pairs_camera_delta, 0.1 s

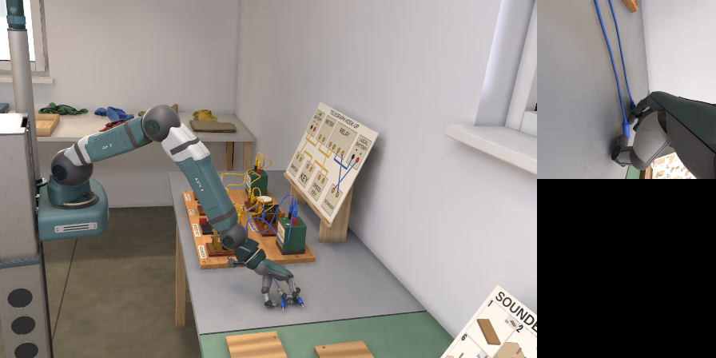R 41 348 1300, 17 95 -26, 94 -7 34, 12, tips 17 28 106, 18 66 108, 7 44 74. Base. Camera 755, 7 -94 -33

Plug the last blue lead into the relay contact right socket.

position x=+0 y=+1 z=+0 grip=-6 thumb thumb_x=+0 thumb_y=+4 thumb_z=+0 index index_x=+0 index_y=-5 index_z=+0 middle middle_x=+0 middle_y=+0 middle_z=+0 | base forward=+0 left=+0 turn_left=+0.0
